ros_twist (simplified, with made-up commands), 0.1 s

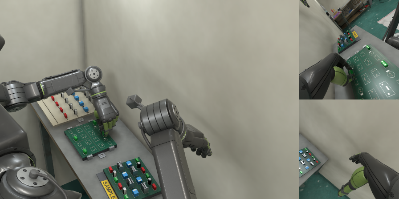R 411 -269 308, 0 0 -100, 100 0 0, 96, tips 15 -12 123, 21 106 124, 4 106 125, -13 107 122, -28 104 102. L 509 181 32, 0 -5 -100, 15 99 -5, 3, tips 17 -34 124, 17 -58 125, 7 -45 63, -10 -43 56, -22 -42 51. Base. Camera -88 -646 940, 57 57 -59, 73 -68 6

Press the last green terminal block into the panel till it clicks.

right_twist: {linear: {x: 0.000, y: 0.000, z: 0.000}, angular: {x: 0.00, y: 0.00, z: 0.00}}
right_gripper: {position: 0.096}
right_thumb: {thumb_x: 0.000, thumb_y: 0.000, thumb_z: 0.000}
right_index: {index_x: 0.000, index_y: 0.000, index_z: 0.000}
right_middle: {middle_x: 0.000, middle_y: 0.000, middle_z: 0.000}
right_ring: {ring_x: 0.000, ring_y: 0.000, ring_z: 0.000}
right_little: {little_x: 0.000, little_y: 0.000, little_z: 0.000}
left_twist: {linear: {x: -0.001, y: -0.006, z: -0.004}, angular: {x: 0.00, y: 0.00, z: 0.00}}
left_gripper: {position: 0.000}
left_thumb: {thumb_x: 0.000, thumb_y: 0.000, thumb_z: 0.000}
left_index: {index_x: 0.000, index_y: 0.000, index_z: 0.000}
left_middle: {middle_x: 0.000, middle_y: 0.000, middle_z: 0.000}
left_ring: {ring_x: 0.000, ring_y: 0.000, ring_z: 0.000}
left_little: {little_x: 0.000, little_y: 0.000, little_z: 0.000}
cmd_vel: {linear: {x: 0.000, y: 0.000}, angular: {z: 0.00}}
